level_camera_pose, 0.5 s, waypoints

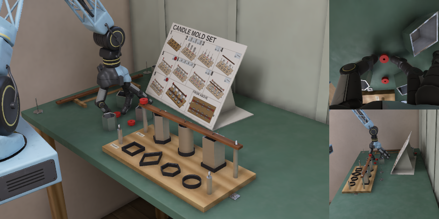R -207 695 1476, 0 100 0, 83 0 55, 34, tips 0 -29 176, 30 124 157, 0 28 178, -30 124 157. Base. Camera 719, -2 43 90, 100 5 0
R448674619500600500583500555034t500500500i500500500m500500500r500500500 B500500500

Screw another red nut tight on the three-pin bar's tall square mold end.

R449674619500600500583500555023t500505500m500495500
